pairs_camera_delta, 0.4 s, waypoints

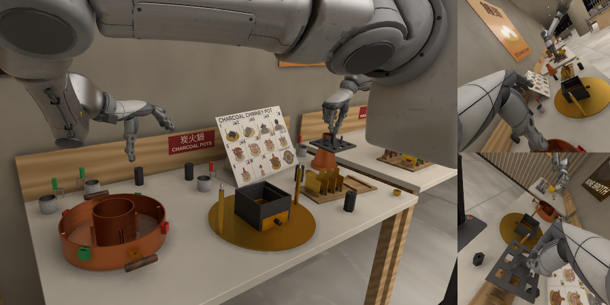R 386 -85 1178, -3 94 34, -86 15 -48, 0, tips 17 41 133, 18 62 135, 7 49 68, -11 47 60. L -194 -27 816, 22 74 64, -54 63 -55, 104, tips 8 15 130, 25 -117 132, 7 -118 133, -11 -118 129. Base. Camera 577, 3 -94 -34

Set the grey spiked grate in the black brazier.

R: position x=-124 y=+12 z=-85 rotation rx=+0.1 ry=-2.0 rz=-0.3 thumb thumb_x=+5 thumb_y=+36 thumb_z=-19 index index_x=+7 index_y=-37 index_z=-21 middle middle_x=+0 middle_y=+0 middle_z=+1 ring ring_x=+0 ring_y=+0 ring_z=+0 | L: position x=+0 y=+0 z=+0 thumb thumb_x=+0 thumb_y=+0 thumb_z=+0 index index_x=+0 index_y=+1 index_z=+0 | base forward=+0 left=+0 turn_left=+0.0
